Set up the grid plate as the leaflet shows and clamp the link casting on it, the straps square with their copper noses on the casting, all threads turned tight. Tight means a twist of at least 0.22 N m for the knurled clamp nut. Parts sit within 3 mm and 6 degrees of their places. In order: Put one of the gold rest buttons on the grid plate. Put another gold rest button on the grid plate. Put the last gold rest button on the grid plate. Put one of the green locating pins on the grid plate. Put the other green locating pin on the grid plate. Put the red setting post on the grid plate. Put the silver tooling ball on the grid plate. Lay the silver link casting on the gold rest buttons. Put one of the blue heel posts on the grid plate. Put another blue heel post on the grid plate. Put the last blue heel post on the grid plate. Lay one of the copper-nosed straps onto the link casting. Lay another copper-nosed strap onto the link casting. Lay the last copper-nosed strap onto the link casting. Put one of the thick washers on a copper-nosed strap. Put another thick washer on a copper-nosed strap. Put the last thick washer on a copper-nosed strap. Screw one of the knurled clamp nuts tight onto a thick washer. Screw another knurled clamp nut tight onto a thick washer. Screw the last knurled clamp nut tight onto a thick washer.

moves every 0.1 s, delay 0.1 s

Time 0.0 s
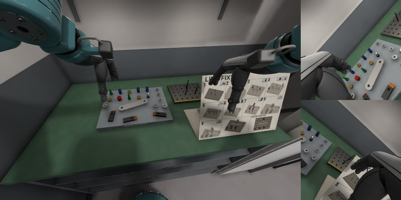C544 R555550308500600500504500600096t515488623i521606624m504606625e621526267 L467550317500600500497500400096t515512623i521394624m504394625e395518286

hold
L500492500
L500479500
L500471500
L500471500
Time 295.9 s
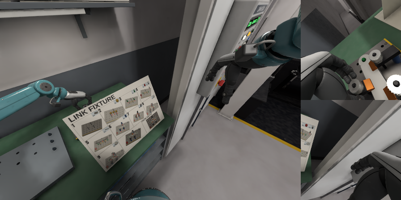C544 R555550315500600500504500600096t515488623i521606624m504606625e614542280 L397618357499600499448499415038t516480624i524427625m506428625e376558269

L501500499500461499500e497503493
L501500499500458499500
L500500500501454500500e507513506
L500499501501453500500
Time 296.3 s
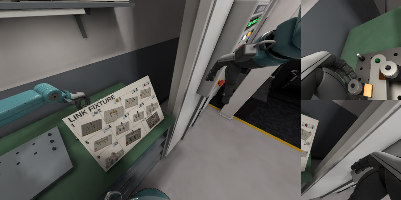C544 R555550315500600500504500600096t515488623i521606624m504606625e614542280 L398618356500600499503499400036t515479624i524428625m506428625e374558265

L499499501500458500500
L499500501500475501500
L499500500500491501500
hold
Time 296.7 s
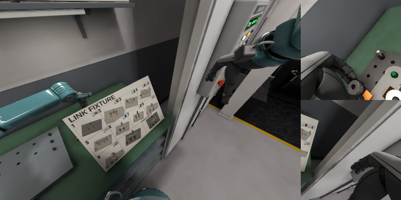C544 R555551315500600500504500600096t515488623i521606624m504606625e614542280 L398618357500600500555500417036t515479624i524428625m506428625e379563270

hold
Lt500497500i500504500m500503500
L501501500499503500500t500491500i500510500m500509500
L501501500499520500500t500498500i500502500m500501500
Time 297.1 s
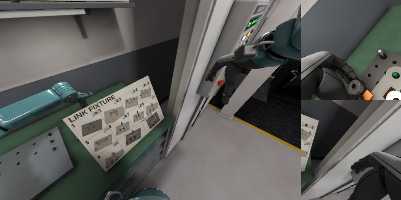C544 R555551315500600500504500600096t515488623i521606624m504606625e614542280 L398618357500600500556500417035t515478624i524429625m506428625e379563270

L500501500500539500500t501487497i499506498m500506498
L499500500500545500500t500498500i500504500m501500500
L499499500501544499500t500501501i500502501m500499501
L499499501501542499500t499491498i499505499m500503499
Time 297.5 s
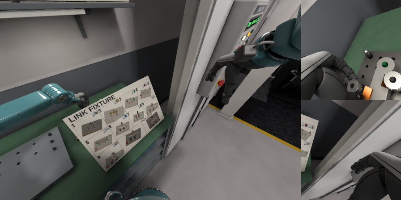C544 R555551315500600500504500600096t515488623i521606624m504606625e614542280 L398618357499600499507499400023t516472624i524434626m506433625e375560265

L499499501500540499500t501477492i498510496m499510496
L499499501500539500500t503468487i498516494m499515494
L499499501501541500500t501470487i498516494m500512495
L500499502501543499500t499469487i498518494m500514495
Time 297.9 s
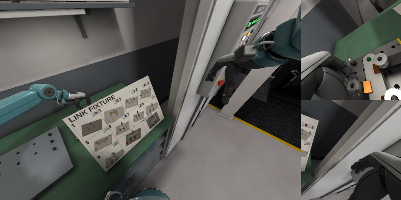C544 R555551315500600500504500600096t515488623i521606624m504606625e614542280 L398618357499600499451499413019t520469624i524435625m505436624e377561268

L501499502500542499500t497471488m500512496
L502499501500541500500t494473489m500510496
L502499500500537500500t491471487i497520493
L503498499499523500500t488472487
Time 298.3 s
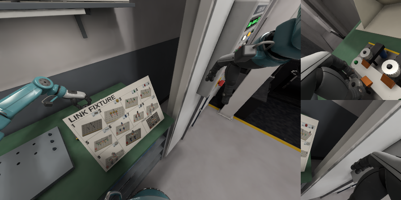C544 R555551315500600500504500600096t515488623i521606624m504606625e614542280 L397618357500600500414500449015t526467623i524434626m505440623e385563279

Lt486472488
L500499500500502501500t486472488i498517494m501510496
Lt486472487i498516494m501511495
Lt485473488m501510496
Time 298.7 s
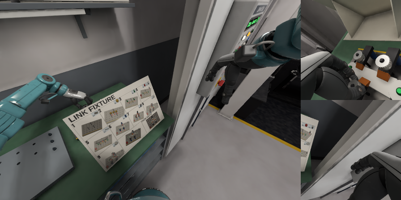C544 R555551315500600500504500600096t515488623i521606624m504606625e614542280 L398618357501600500405500467014t526467623i524437625m505438624e391561286

Lt492481493i498510497m500507497
Lt496494498i500503499m500502499
Lt500501500i500499500m500499500
Li500499500m500499500
L500499500t499502500i500499500m500498500
Lt498502500i500498500m500498500
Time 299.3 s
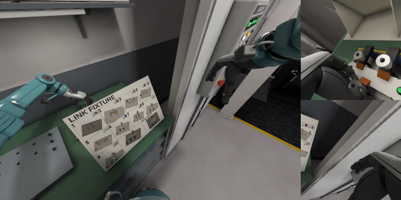C544 R555551315500600500504500600096t515488623i521606624m504606625e614542280 L398618357500600500405500468019t528469623i524435625m505437624e391561286

Lt496507500i500494500m500493500
Lt491509501i500494500m501492501
Lt489508501m501494501
Lt492504501m501498501
